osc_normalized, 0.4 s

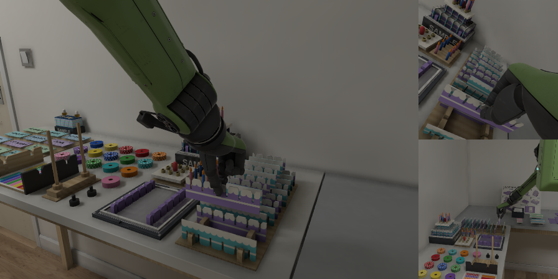R 310 -554 118, 10 -2 -99, 98 -17 10, 0, tips 15 40 125, 16 53 126, 6 44 66, -10 41 59. Base. Camera -161 -729 367, 88 37 -29, 39 -92 0

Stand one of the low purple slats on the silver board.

[-0.053, 0.491, -0.178, 0.025, -0.031, -0.012, 1.00, 0.000, 0.000, 0.000, 0.000, 0.000, 0.000, 0.000, 0.000, 0.000, 0.000, 0.000, 0.000, 0.000, 0.000, 0.000]
